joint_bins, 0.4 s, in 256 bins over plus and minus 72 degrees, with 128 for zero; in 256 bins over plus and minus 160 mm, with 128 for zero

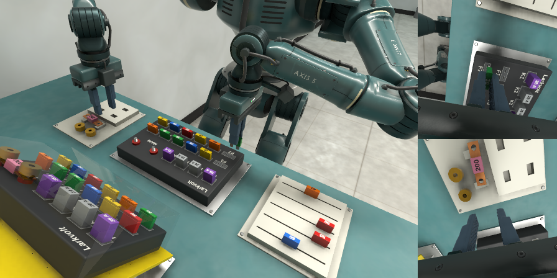R joints 95 50 -108 105 -91 75 -31, 448 -229 890, 0 0 -100, -100 7 0, 32. L joints 62 36 -69 120 72 -104 167, 367 117 902, 0 1 -100, 100 0 0, 8. Torso joints 386. Base. Camera 815 303 1265, -68 -39 -61, -54 84 7

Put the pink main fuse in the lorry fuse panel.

127 143 123 124 127 123 112 74 127 126 126 126 125 129 128 0 122 128 128 128
